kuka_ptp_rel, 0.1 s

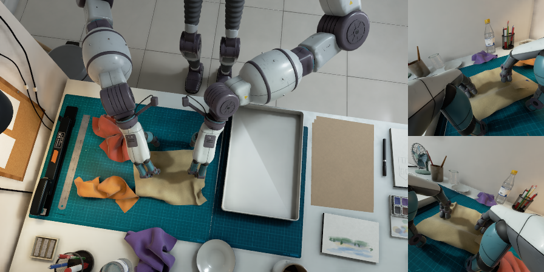R joints 34 25 -27 95 31 -58 25, 717 -111 27, 0 29 -96, 99 13 4, 76, tips 21 10 153, 30 106 154, 6 106 154. L joints 49 31 -59 99 13 -61 75, 699 18 27, 7 -28 -96, -99 -13 -4, 75, tips 22 -10 153, 30 -106 155, 6 -106 154. Torso joints 530. Base. Camera 924 78 1038, -29 -3 -96, -14 99 1

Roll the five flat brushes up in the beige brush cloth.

R: PTP_REL {A1 -0.13, A2 0.06, A3 0.03, A4 0.15, A5 -0.03, A6 0.01, A7 0.04}
R: GRIP(70.2)
L: PTP_REL {A1 -0.09, A2 0.03, A3 0.01, A4 0.17, A5 -0.09, A6 -0.08, A7 0.06}
L: GRIP(70.8)
